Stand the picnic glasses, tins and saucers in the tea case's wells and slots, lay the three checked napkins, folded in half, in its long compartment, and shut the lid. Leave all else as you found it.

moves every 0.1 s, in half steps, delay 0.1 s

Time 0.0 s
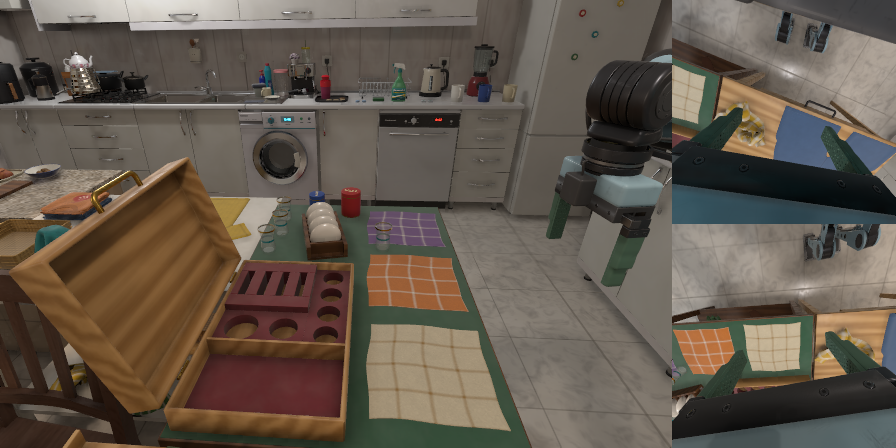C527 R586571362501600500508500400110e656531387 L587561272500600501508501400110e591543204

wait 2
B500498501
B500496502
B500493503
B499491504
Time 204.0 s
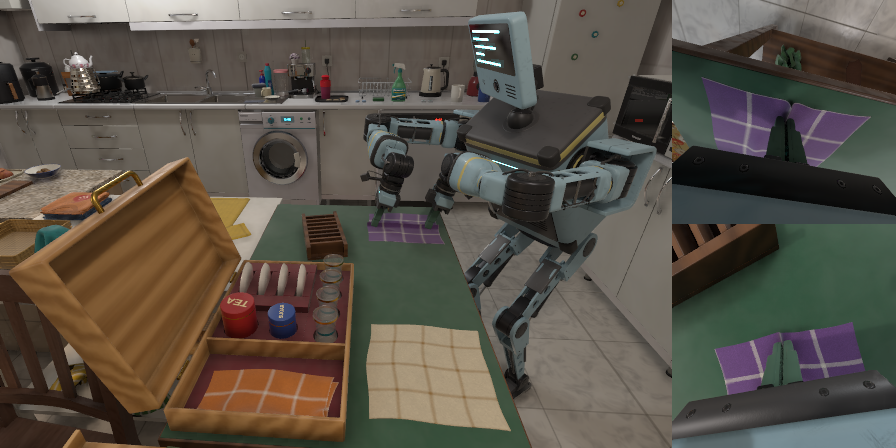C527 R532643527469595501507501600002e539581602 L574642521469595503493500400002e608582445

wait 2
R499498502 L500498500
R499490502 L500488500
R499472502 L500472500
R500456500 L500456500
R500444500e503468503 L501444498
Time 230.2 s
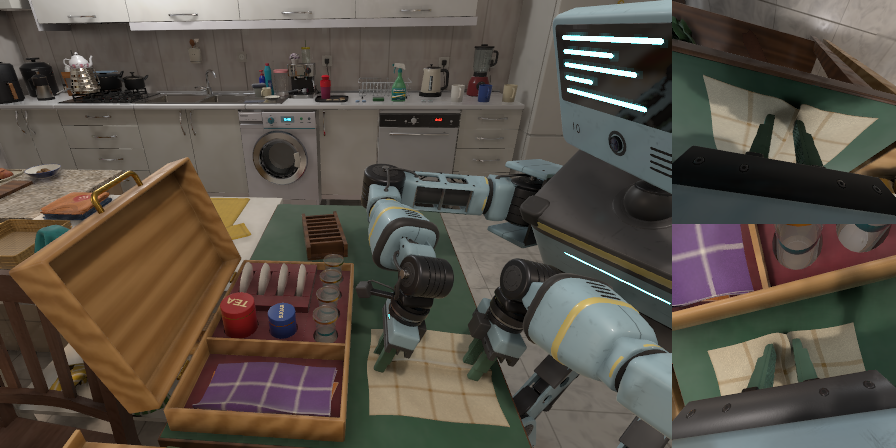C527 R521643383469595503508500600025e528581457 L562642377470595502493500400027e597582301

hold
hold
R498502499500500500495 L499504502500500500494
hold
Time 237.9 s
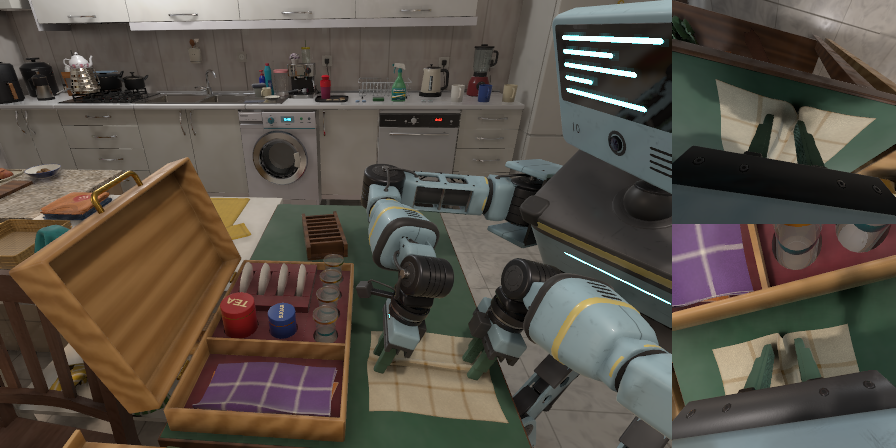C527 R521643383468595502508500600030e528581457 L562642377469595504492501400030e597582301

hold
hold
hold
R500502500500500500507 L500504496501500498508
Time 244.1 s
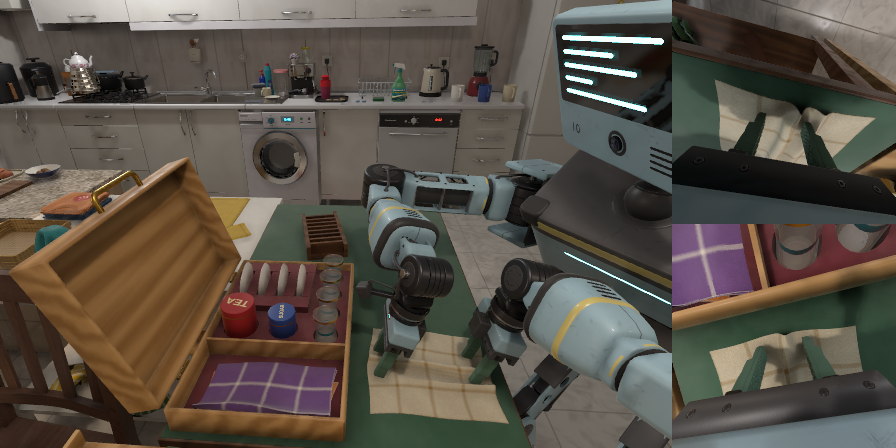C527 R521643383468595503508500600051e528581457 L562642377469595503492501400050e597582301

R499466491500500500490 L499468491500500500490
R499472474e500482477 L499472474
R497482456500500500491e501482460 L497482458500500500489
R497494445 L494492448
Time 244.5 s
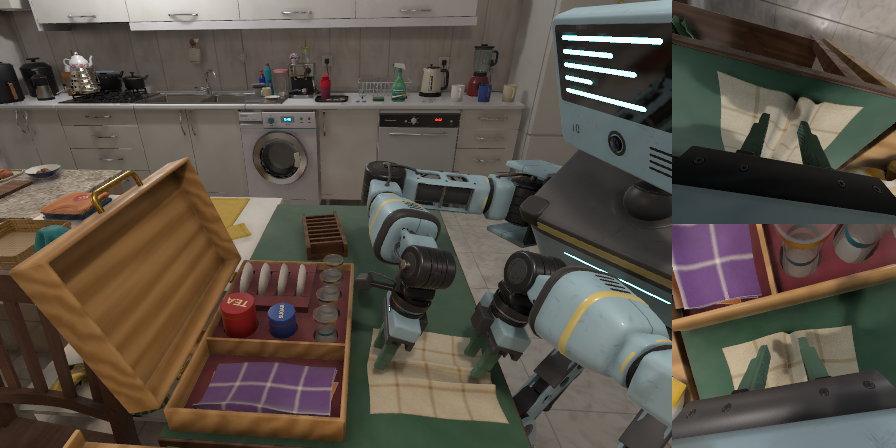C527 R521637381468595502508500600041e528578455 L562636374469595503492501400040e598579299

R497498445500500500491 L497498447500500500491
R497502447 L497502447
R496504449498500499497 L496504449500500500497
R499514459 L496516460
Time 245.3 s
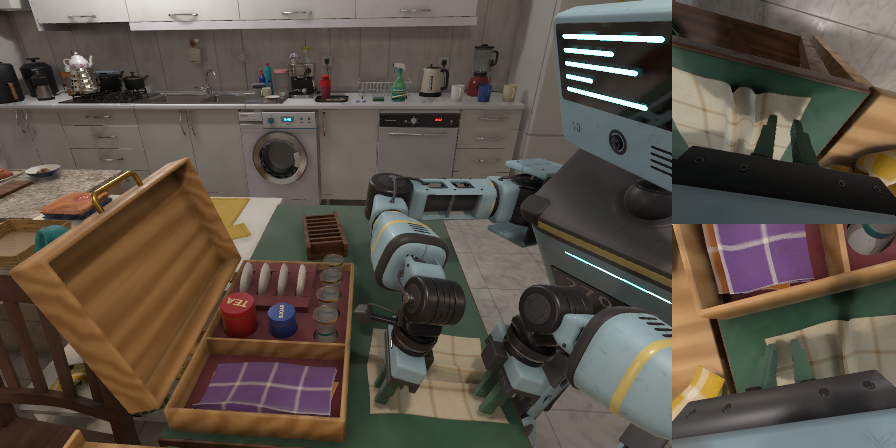C527 R519641363469595502508500600020e529580438 L561639357469595503492501400021e608582285

R500512500 L499510502
R500510500 L499510502
R500506500 L500506500
R501502498 L501504496500500500497
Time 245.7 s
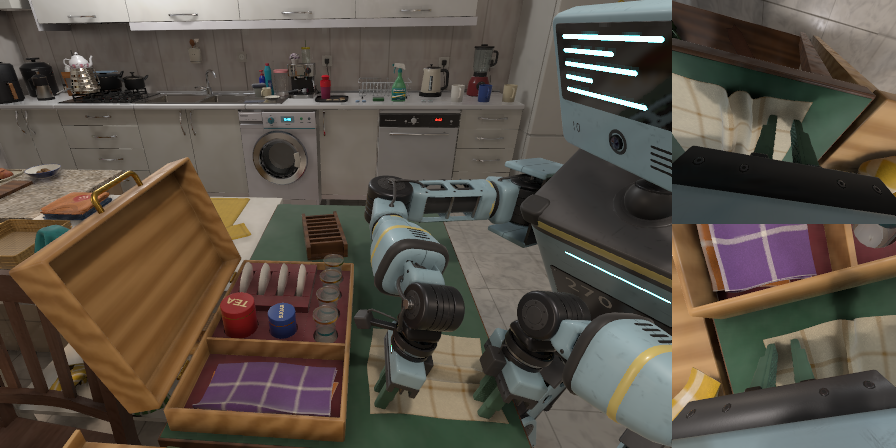C527 R519643363469595502508500600020e529582438 L560641357469595503492501400021e608583285

R500502494 L500504494500500500490
R500502489 L500504489501500498505
R499500485 L499504487501500498509
R498500482 L499504480
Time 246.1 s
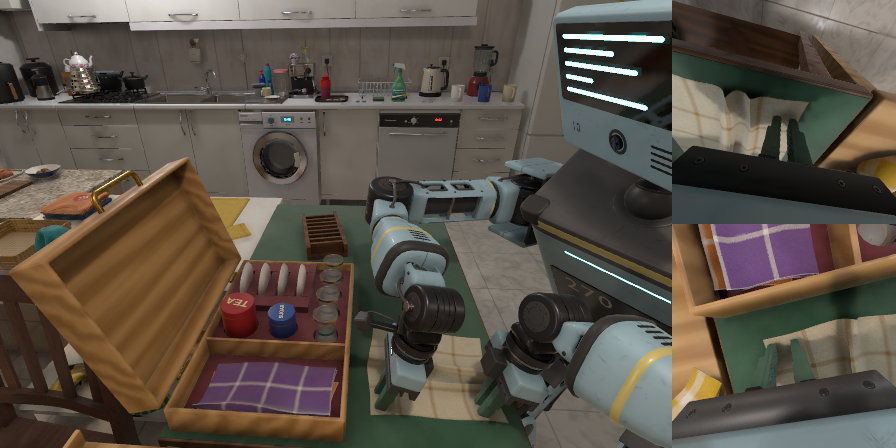C527 R519643362469595502508500600020e529582437 L560641356469595503492501400010e609583284

R498502482 L500504477
R498502484 L500504478
R500500483 L498504478
R498500482 L498504478
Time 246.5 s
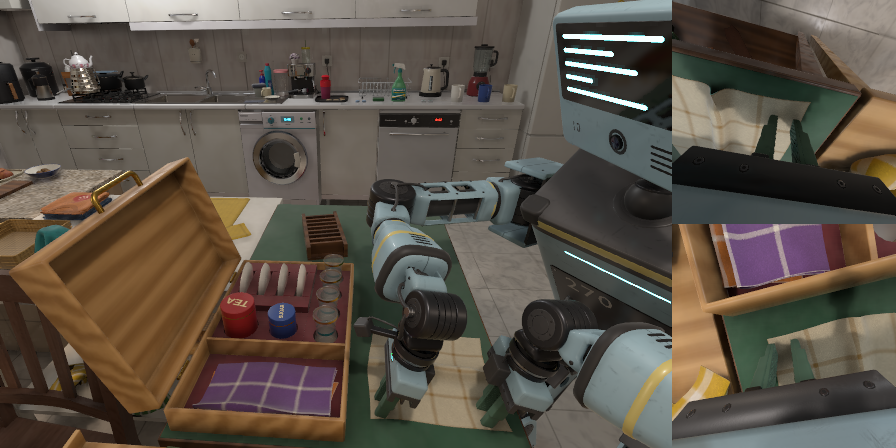C527 R519643358469595502508500600020e529582433 L560641352469595504492501400019e611583282

R498502482 L498504478
R499502485 L499504480
R499502487 L498504482
hold
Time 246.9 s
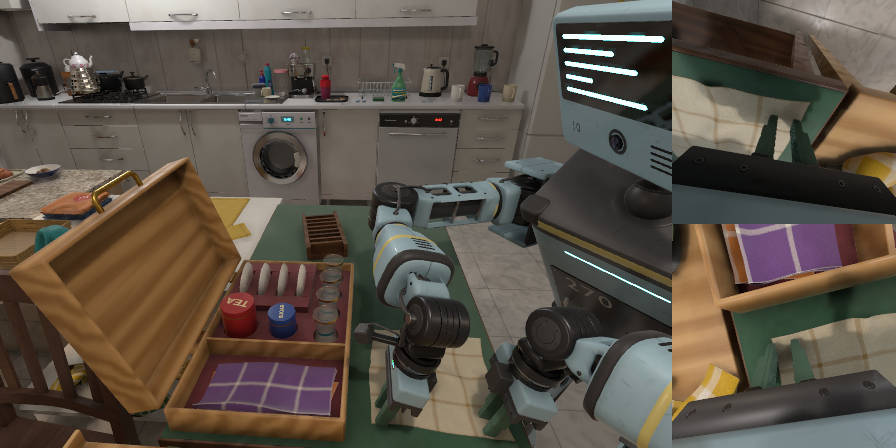C527 R519643355469595502508500600020e530582430 L560641349469595503492501400019e613583279

L500504494
hold
hold
R499496497 L500500496
R499488497 L499494497500500500503
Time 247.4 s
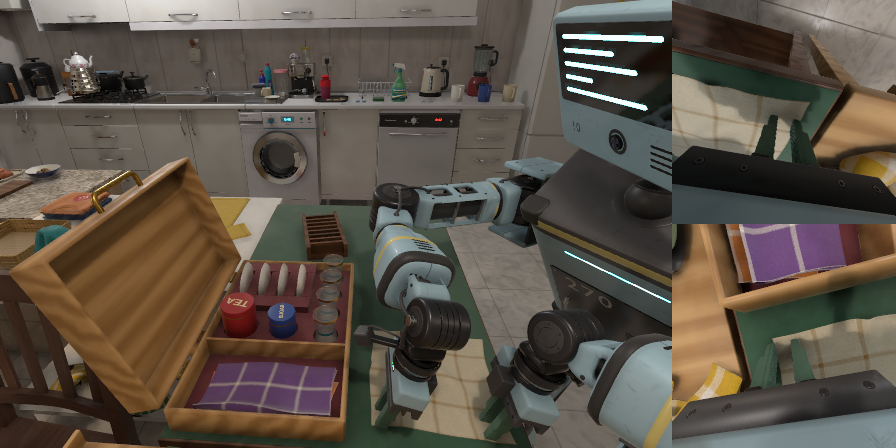C527 R519643354469595502508500600020e530583429 L560641347469595504492501400019e614583278

R500476500e501478503 L500480500
R502468507500500500506e500476506 L500468504500500500504e498474506
R502470522 L502468518
R503478537500500500505 L502478533500500500504
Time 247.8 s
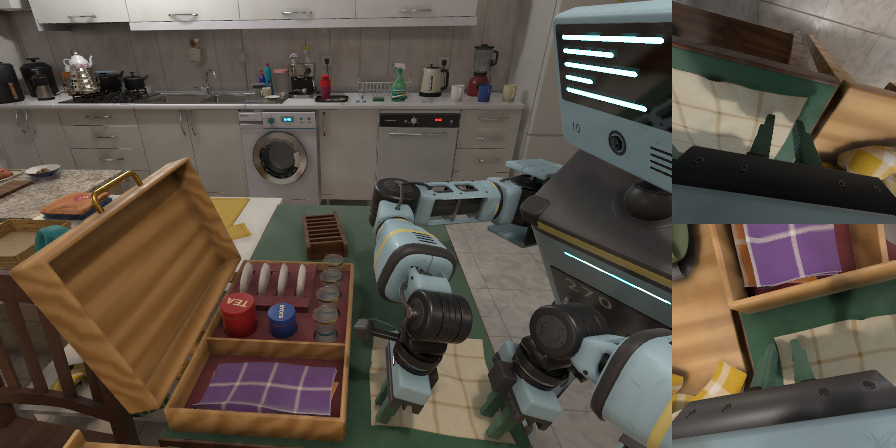C527 R519639354469595502508500600025e530579430 L560638347469595504492501400026e614581278

R501488548 L503488544
R502496550500500500504 L504496546498500499504
R502500550 L503500548
R504500551500500500504 L503500548500500500504
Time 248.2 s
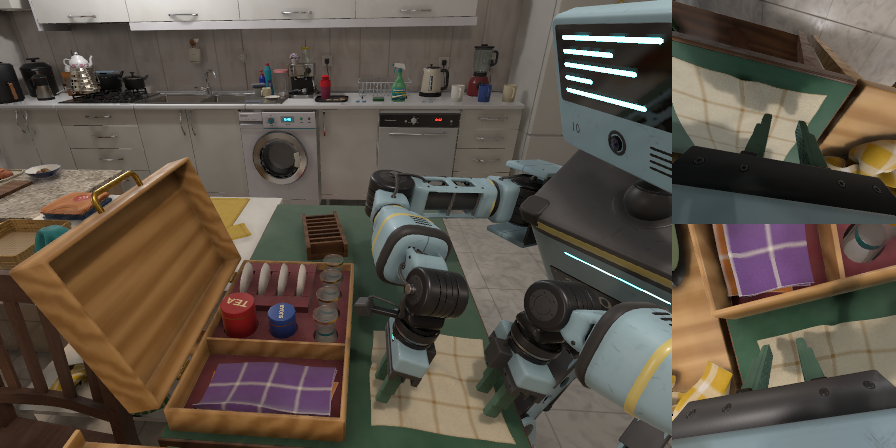C527 R519636363468595502508501600034e529578439 L561635356469595503492501400034e609578284

R504500551 L505500549
R503500548502500501504 L506500547500500500504
R503504544e499494540 L503502542
R503508537 L502506535
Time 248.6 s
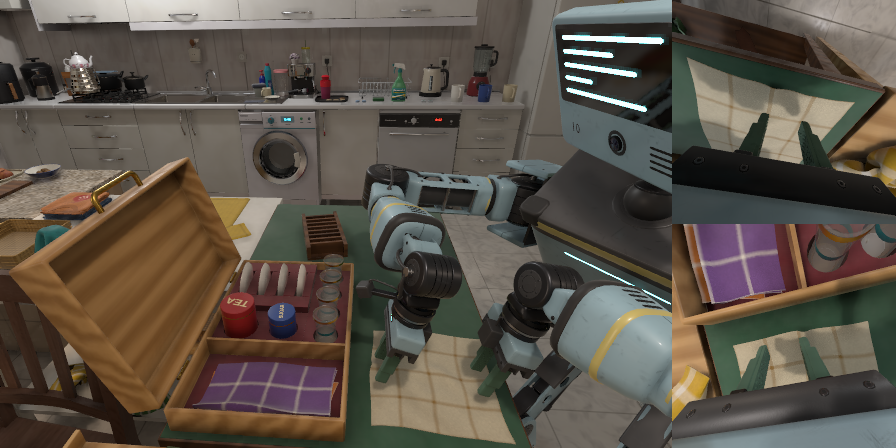C527 R520636374468595502507501600042e528578449 L562635366469595503492500400042e603578292

R501510524501500498500 L500510522
R501510509 L501510509
hold
R500502500 L500502500
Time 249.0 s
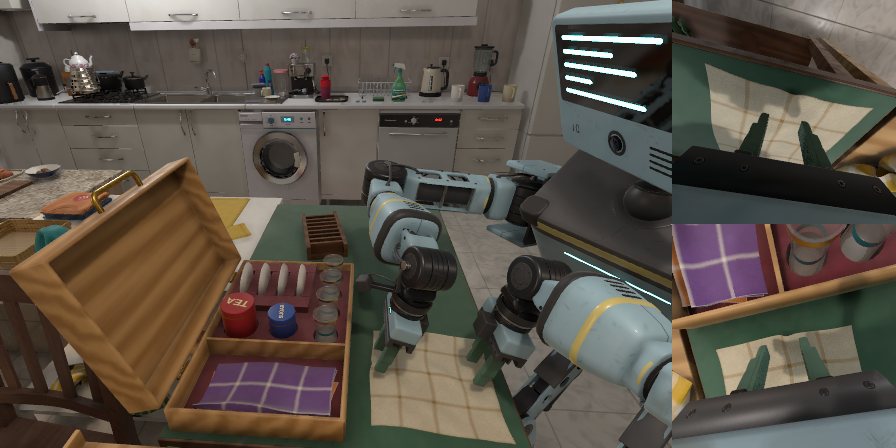C527 R521637380469595502507500600042e528578454 L562636371469595503492500400042e600579296

hold
hold
R500502500 L500502500
R501506498 L501504498
R501510498 L501508498
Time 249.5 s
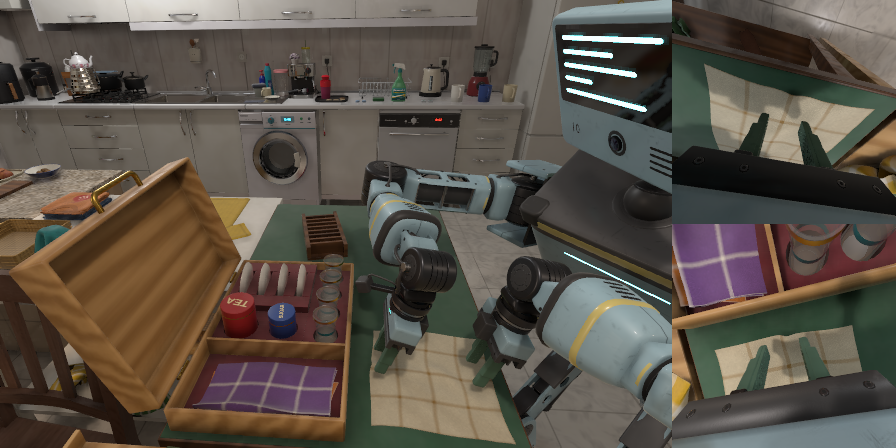C527 R521638380469595502507500600042e528578454 L562637371469595503492500400042e600579296

R499512497 L501512498
R499516497 L501516498
R499518497 L501516498
R501518498 L501516498
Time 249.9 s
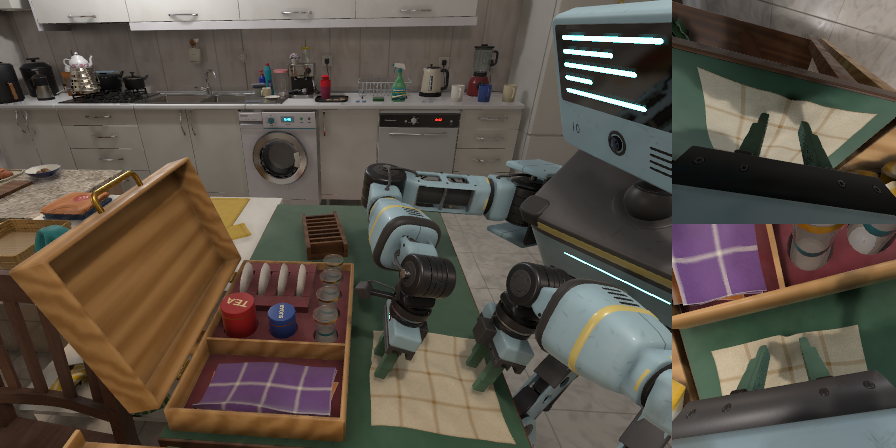C527 R521641379469595502507500600042e528580454 L562640371469595503492500400042e600580296

R500516500 L502514501
R500510500 L502510501
R500506500 L500506500
hold
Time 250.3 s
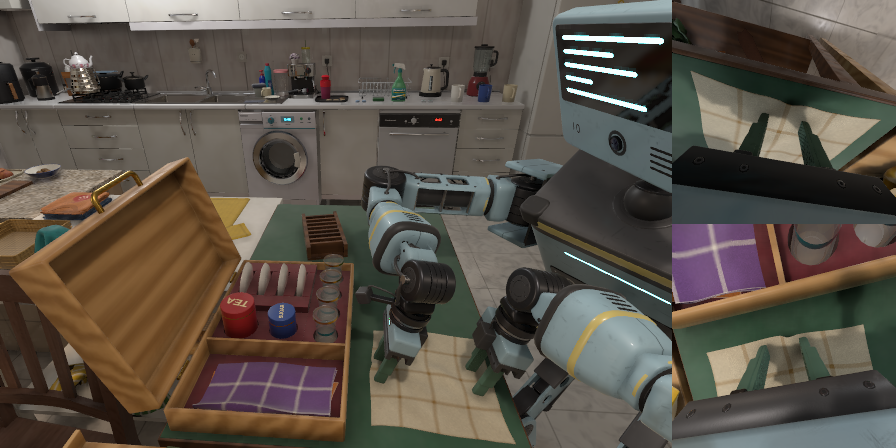C527 R521643379469595502507500600042e528581453 L562642370469595503492500400042e600582296

hold
R500504500500500500495 L500506500503500499494
R500502500500500500490 L500504500503500499490
hold
L500504504500500500497
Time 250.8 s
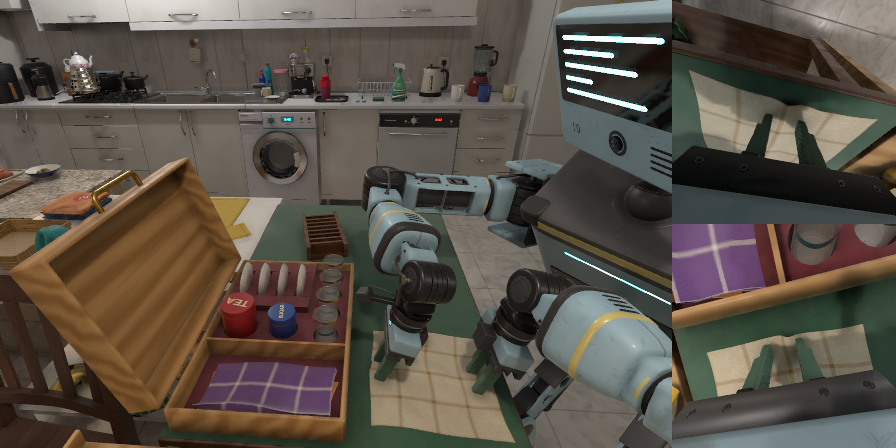C527 R521643379468595503507500600033e528581453 L562642370469595503492501400033e600582295

hold
hold
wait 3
L501504503501500498503
hold
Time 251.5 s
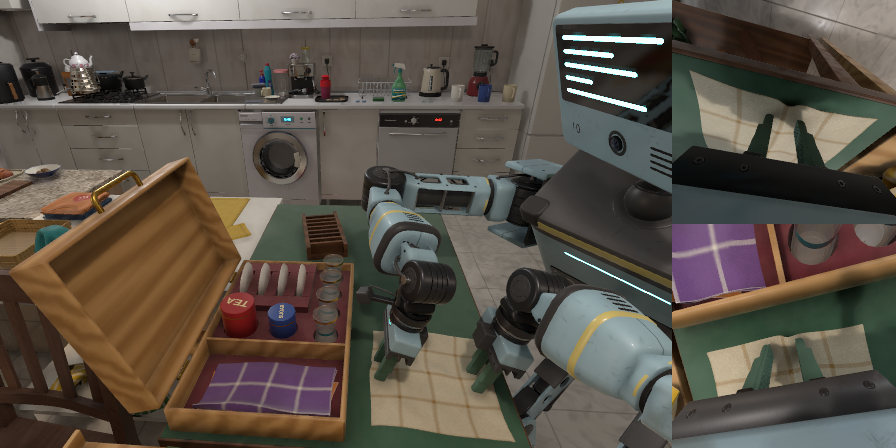C527 R521643379468595502507500600033e528581453 L562642370469595502492500400030e600582296

hold
L500504500502500501497
hold
hold
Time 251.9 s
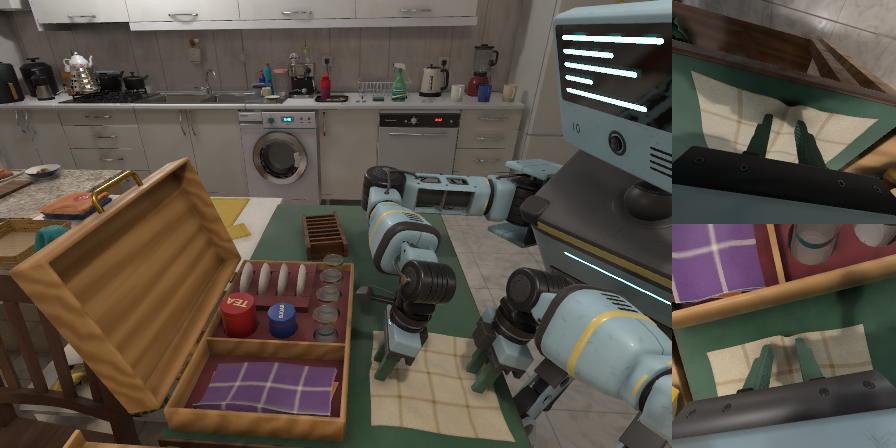C527 R521643379468595502507500600032e528581453 L562642370469595503493501400031e600582296

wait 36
R500502500500500500494 L500504500501500498496
hold
hold
hold
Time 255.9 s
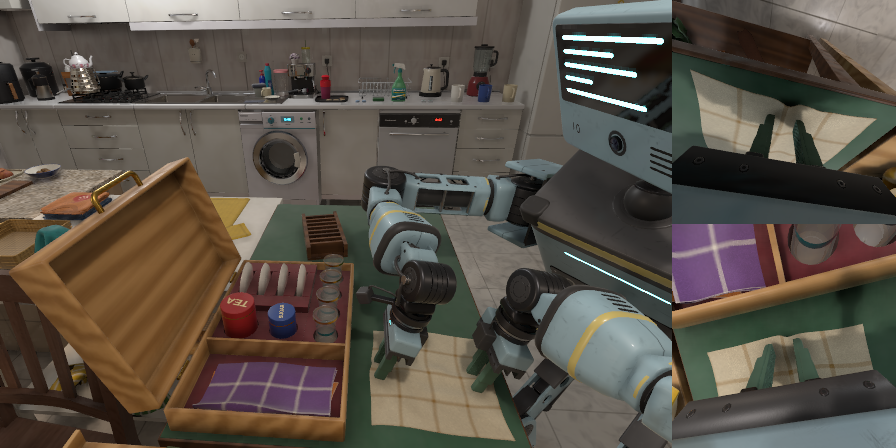C527 R521643379468595502507500600027e528581453 L562642370469595503493501400027e600582295

R500502500500500500495 L501504503500500500495
hold
hold
R500502500500500500495 L499504502501502498494
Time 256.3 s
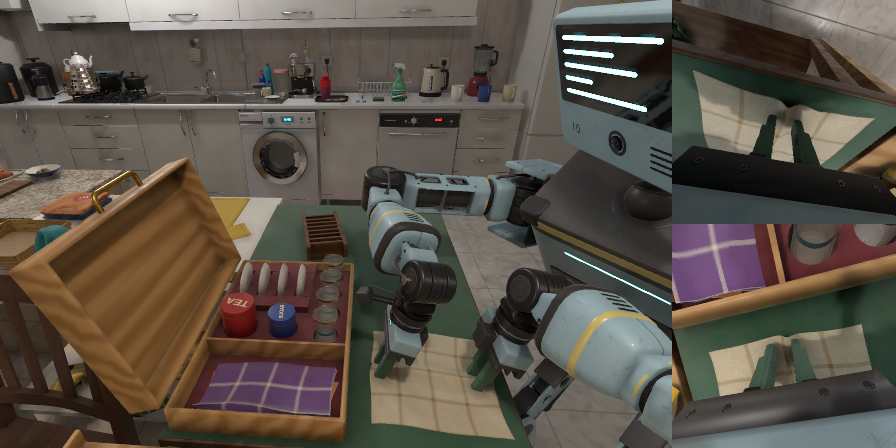C527 R521643379468595502507500600022e528581453 L562642370469595502493500400023e600582296

hold
L499504502502500501500
hold
R500502500500500500494 L500504500500500500495
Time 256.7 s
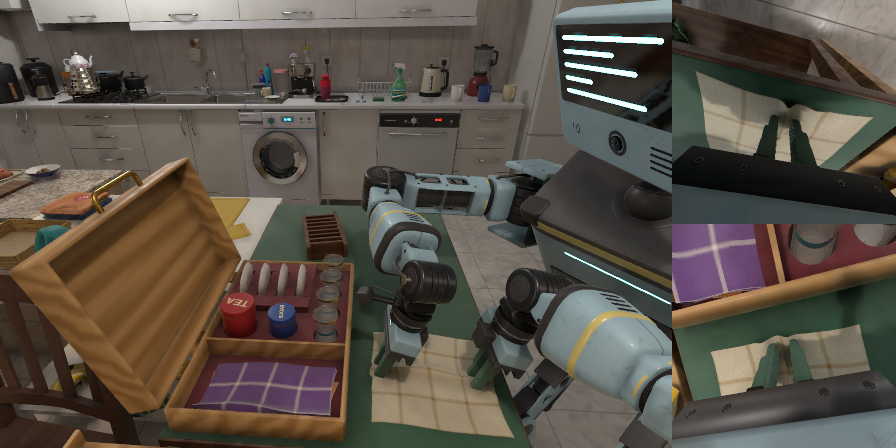C527 R521643379468595502507500600017e528581453 L562642370469595503492501400017e600582295

hold
hold
hold
R498502499501500498494 L499504502500500500494
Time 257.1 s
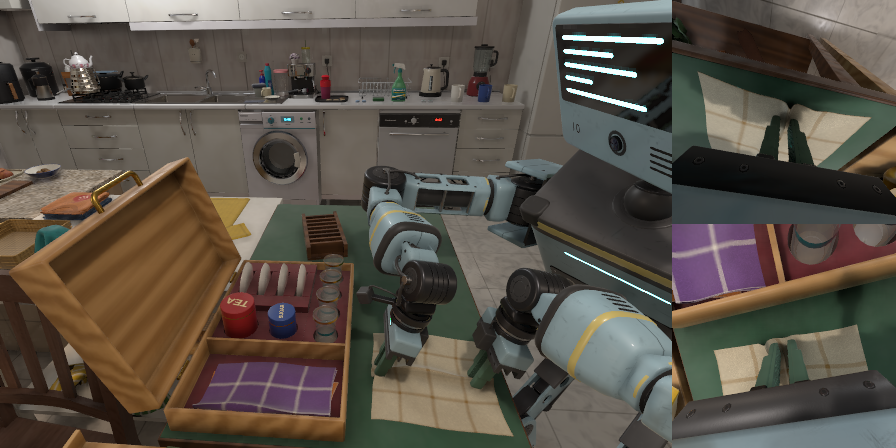C527 R521643379468595502507500600012e528581453 L562642370469595503492500400012e600582295

R498502499501500498494 L499504502501500498494
R499502502500500500500 L500504500501500498495
hold
hold
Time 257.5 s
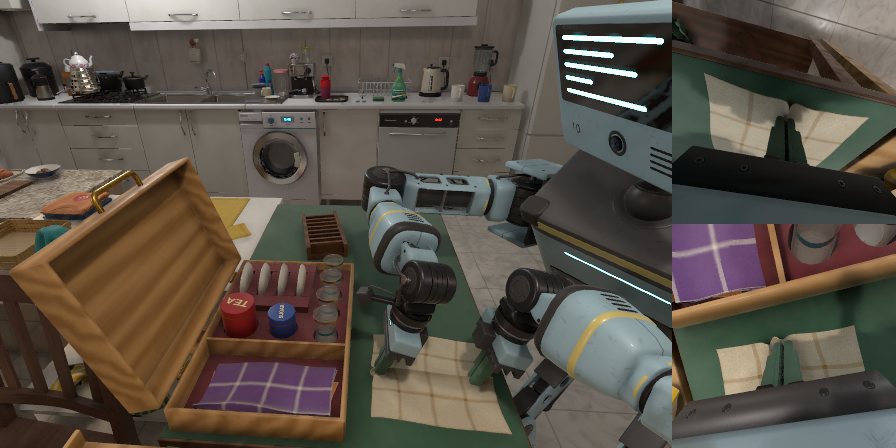C527 R521643379468595502507500600003e528581453 L562642371469595503492501400002e600582296

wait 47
R498496499 L500498500
R498488499 L500490500
R500474500500500500495 L500476500
R500462500 L501462498
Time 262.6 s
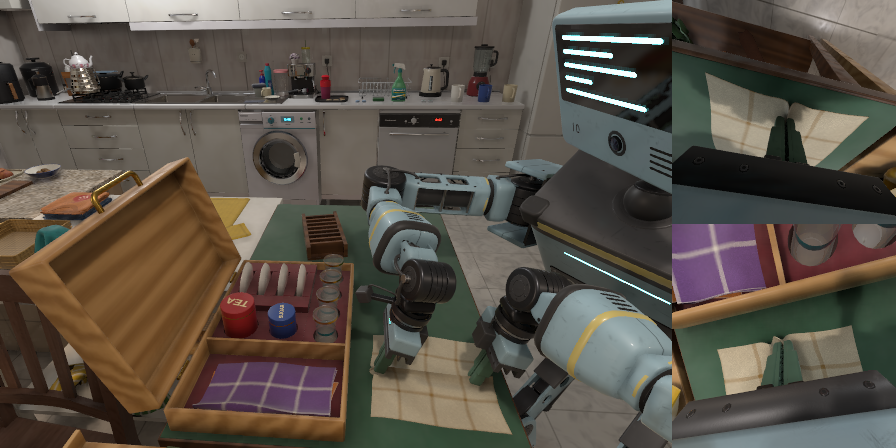C527 R521643379469595503507500600002e528581453 L562641371470595503492501400002e600582296

R500450500 L501452498
R500444500e502466505 L500446500e504464500
R500442500e504478501 L500444500e506460502
R500442500e505472504 L500444500
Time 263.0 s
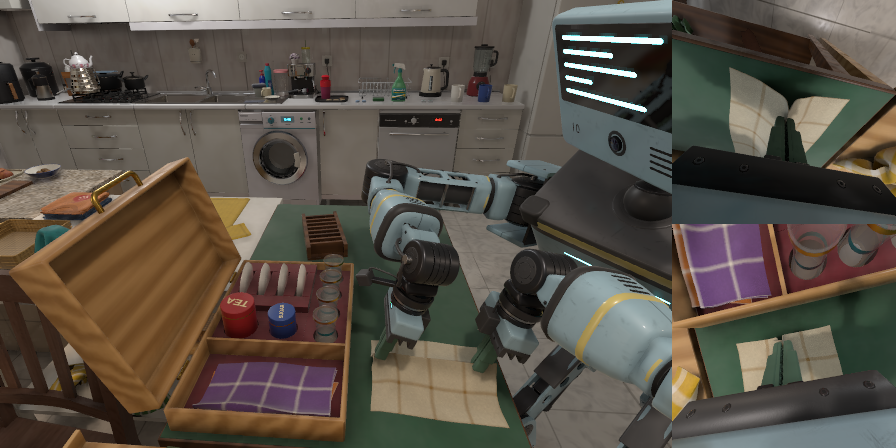C527 R521632379469595502507500600002e528576454 L562631371469595503492501400002e601576295

R500444500e506466500 L498444499
R500444496500500500500e506468500 L499444497
R500444494 L499444497
R500444494 L499446497
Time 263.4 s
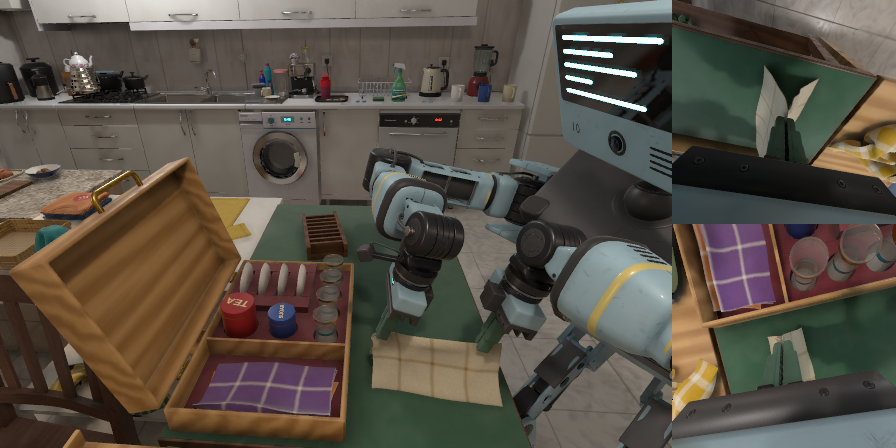C527 R521620379469595502507500600002e529569454 L562619370470595503492501400002e602569296

R499444491 L497444497
R499444487 L498444495
R501446485 L498444495
R501446485 L498446495
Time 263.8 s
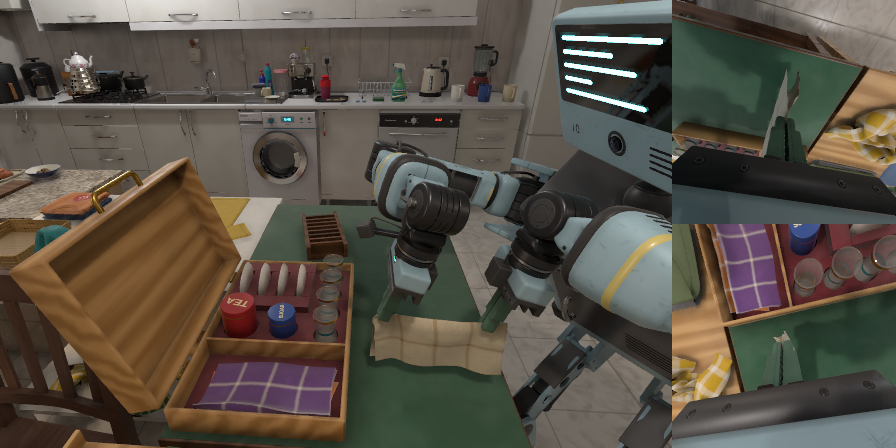C527 R521608377469595502507500600002e531564451 L562606370470595503492501400002e604563296

R499452487e509472486 L500452496
R498458489 L500458496
R499470491 L499470497
R500482496 L499482497
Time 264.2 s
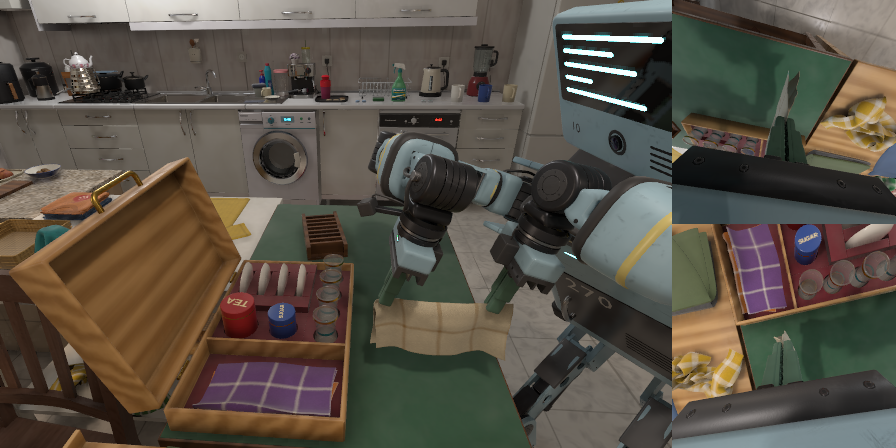C527 R520597374468595503507500600002e533559448 L562596369470595504492501400002e606558296

hold
R501498498
hold
hold
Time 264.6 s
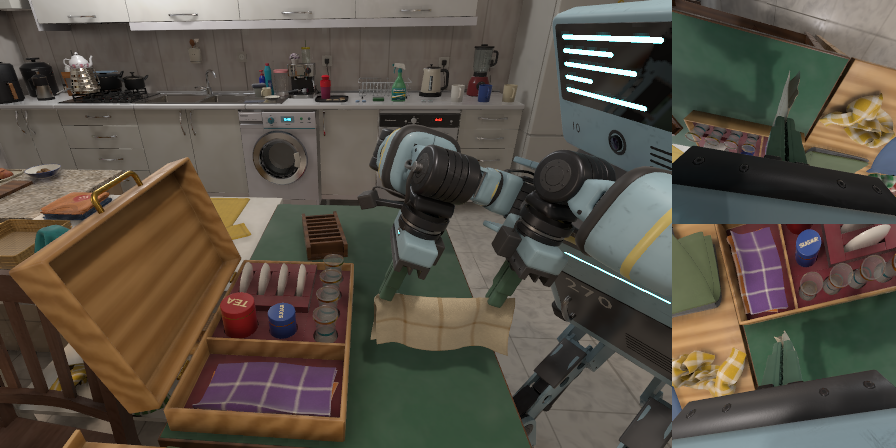C527 R520595373468595503508500600002e533558447 L562593369470595504492501400002e606557297

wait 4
B502498500
B508493500
R497502501 L497500501 B518485499
B527478499
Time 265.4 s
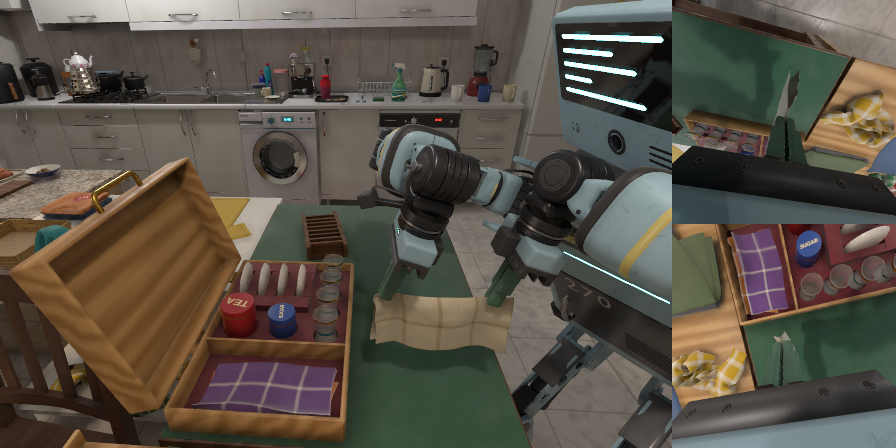C527 R519594373468595503508500600002e531558447 L561593369469595504492501400002e604557297

R493504502499500497500 B533472498
R496502500 B537469498
B537469498
B534471499
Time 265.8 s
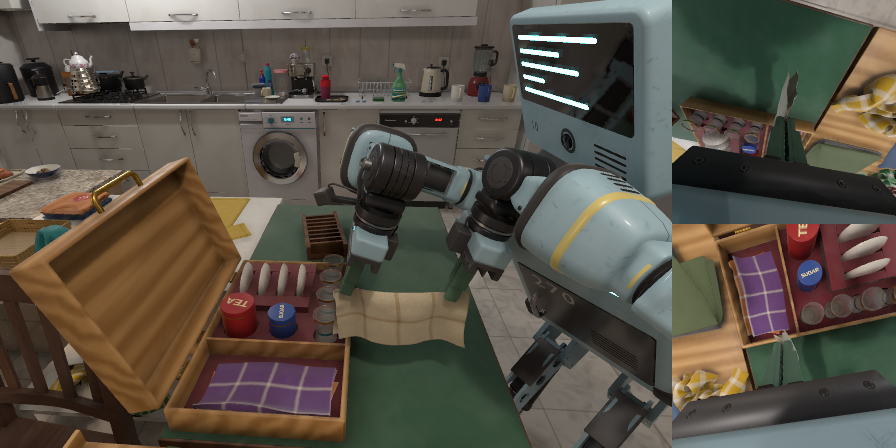C527 R502595378469595502508500600002e514558452 L543593373470595504492501400002e587557301

B528476499
B519483499
L504498500499500502500 B510491499
L507498498
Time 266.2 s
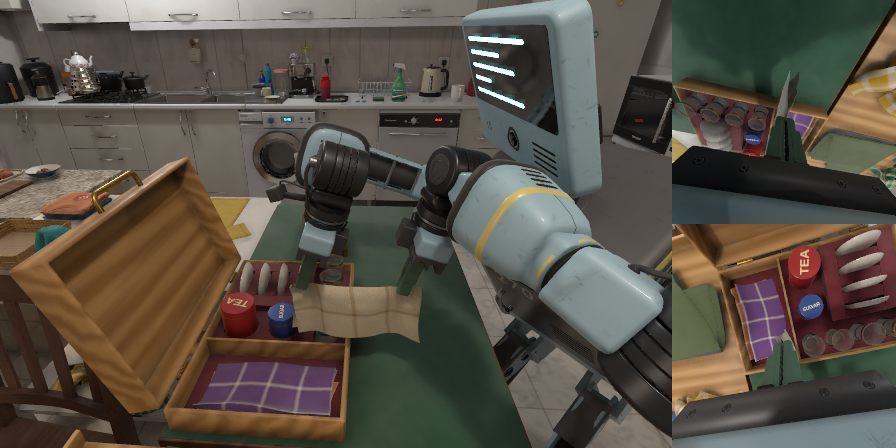C527 R485595382469595502508500600002e499558456 L526594377470595504491501400002e570557305

hold
hold
hold
hold
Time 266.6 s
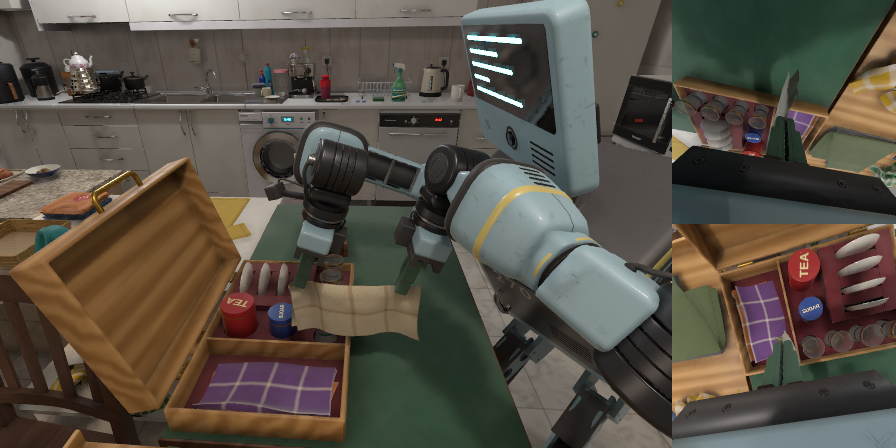C527 R485594382469595502508500600002e498558456 L526593377469595503491501400002e570557305

hold
hold
hold
hold
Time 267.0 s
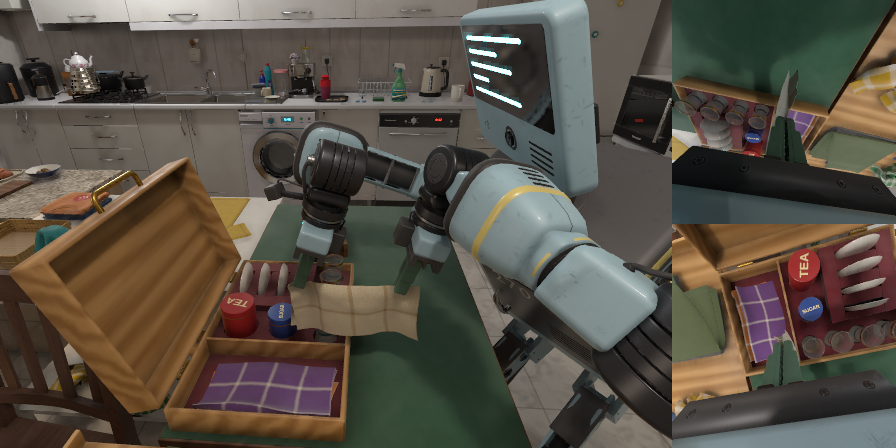C527 R485595382469595502508500600002e498558456 L526593377469595503491501400002e570557305

hold
hold
hold
hold
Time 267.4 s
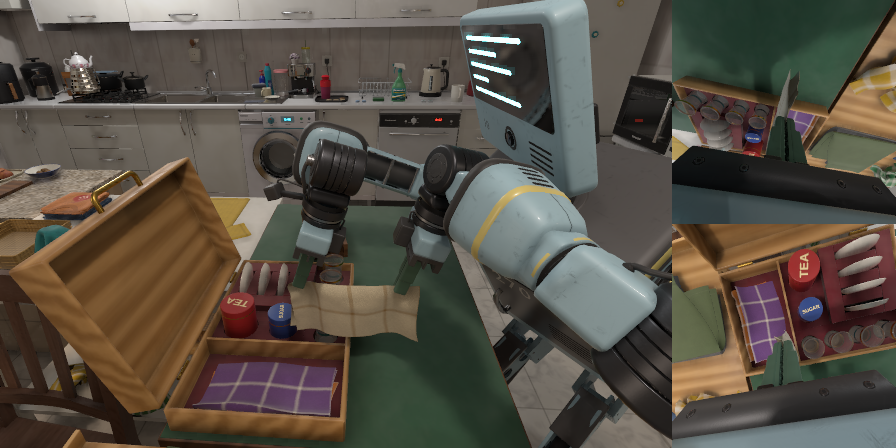C527 R484595382469595502508500600002e498558456 L526593377469595503491501400002e570557305

hold
R494500500 L494500500
R487500499 L487500499
R475502499 L475502497
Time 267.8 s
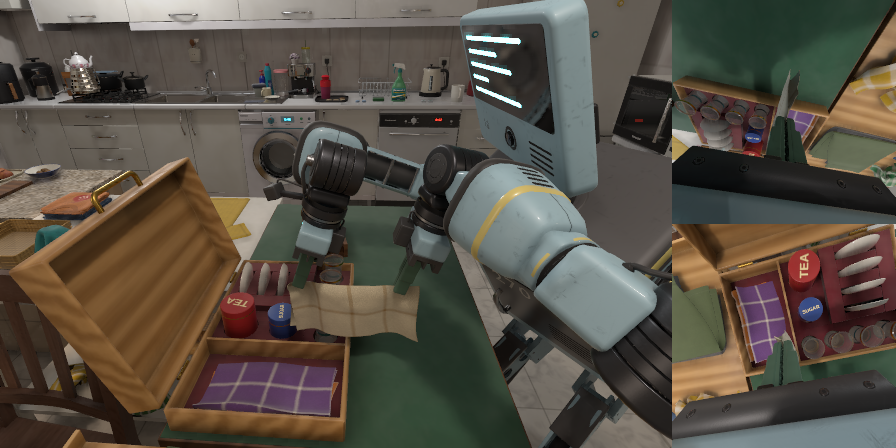C527 R484595382469595502508500600002e498558456 L526593377469595503491501400002e569557305

R465502497 L465502497
R455502495 L454502497
R448502495 L449502498
R446502496 L448502497
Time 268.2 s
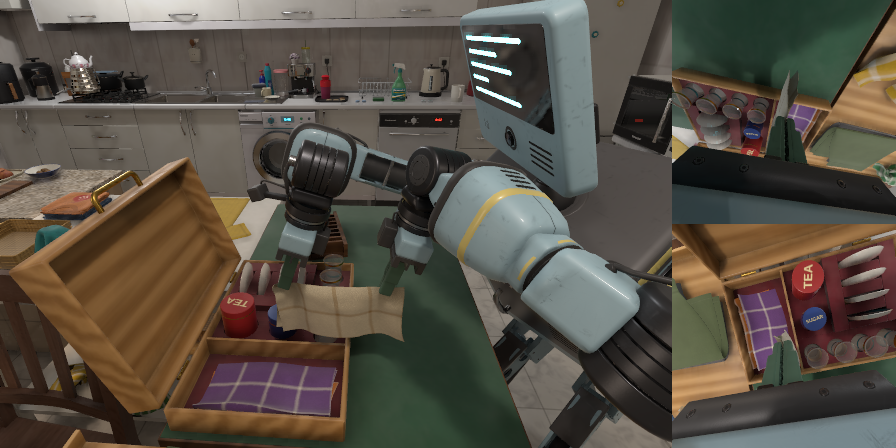C527 R478595381469595502508500600002e497559455 L520594377469595503491501400002e568558307

R448502497 L448502497
R448502497 L448502497
R446500496 L446502496
R446500494e502500484 L446502494
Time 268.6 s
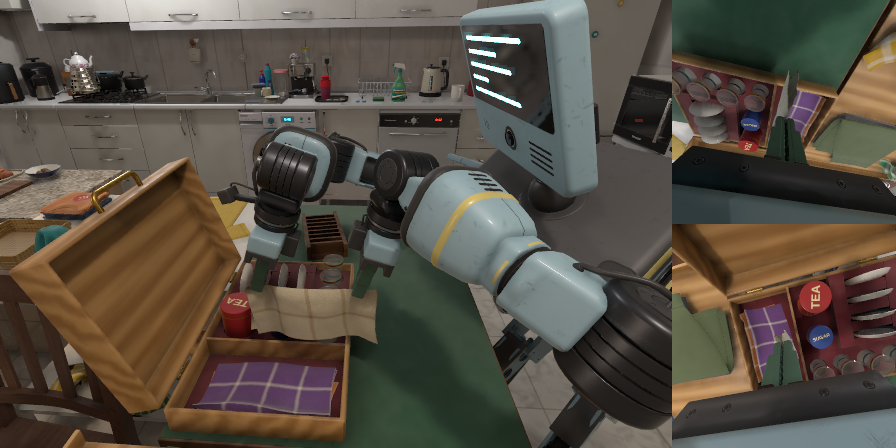C527 R465595380469595502508500600002e497561453 L507594376470595503491501400002e564560311

R448502495e503498482 L448502495500498500500
R449508498500498500500 L449508498
R452516497 L453516499
R460530498 L462528498
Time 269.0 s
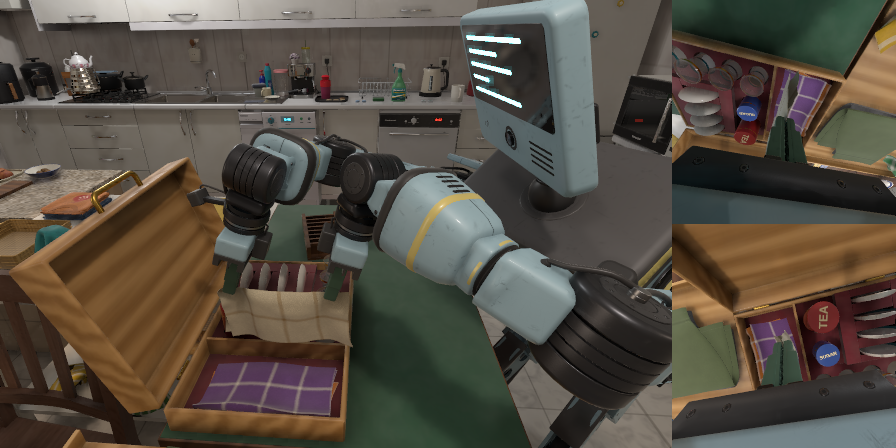C527 R454596380469595502508500600002e497561448 L495595375470595503492501400002e561561317

R471540497 L473540498
R485542501 L484542502
R495538502 L495538502
R499528502 L499528502
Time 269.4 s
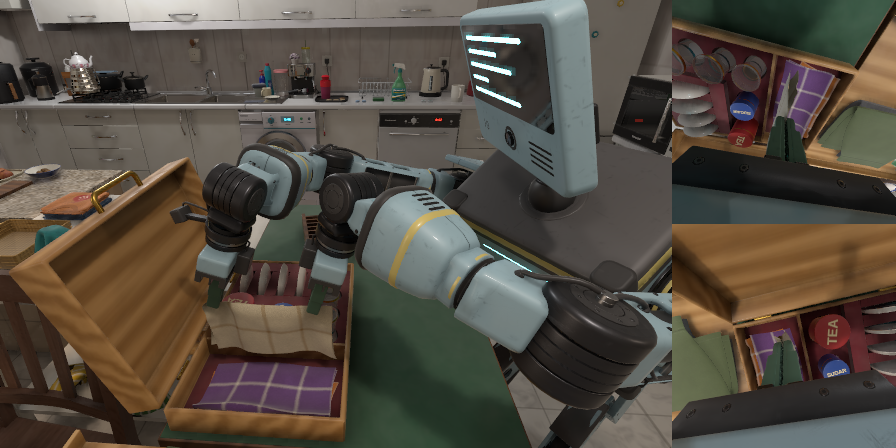C527 R447604379469595502507500600002e496566447 L489602375470595503492501400002e559566320

R500518500 L500518500
hold
R500502500
L502500501
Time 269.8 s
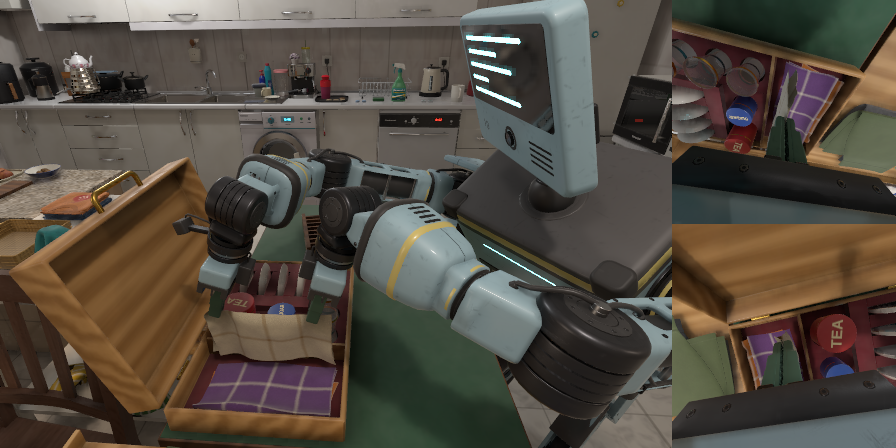C527 R447608379469595502507500600002e495568448 L489607375470595503492501400002e558568319

hold
hold
hold
hold
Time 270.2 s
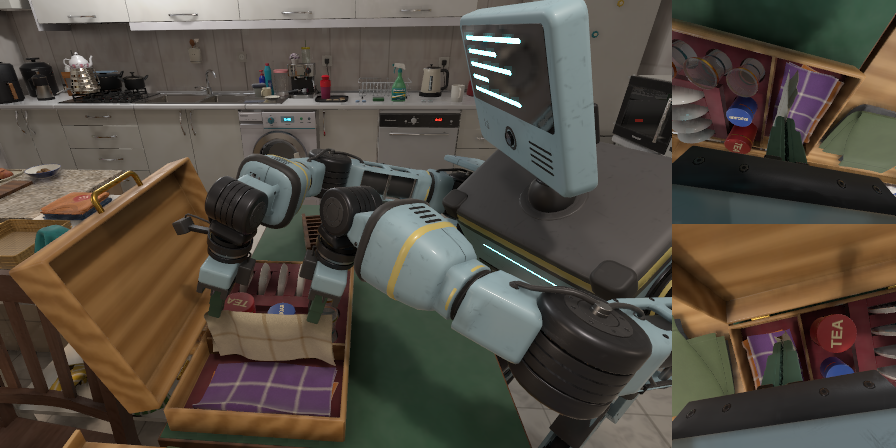C527 R447608379469595502507500600002e495568448 L489607375469595503492501400002e558568319

R499502502 L499502502
R500504506 L499504504
R498508510 L499508508
R498512510 L498510510
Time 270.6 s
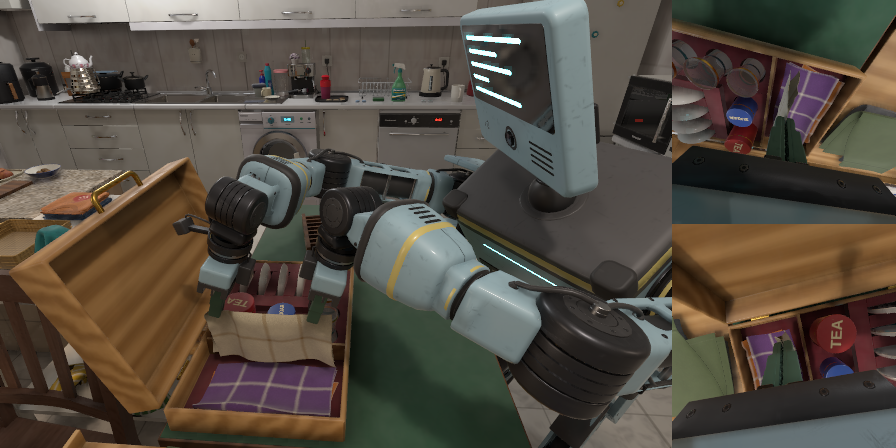C527 R447608380469595502507500600002e495568448 L489607375470595503492501400002e558568319

R499516508 L498516510
R499520504 L499520504
R499520497e499502497 L500522496
R500520489 L500520489
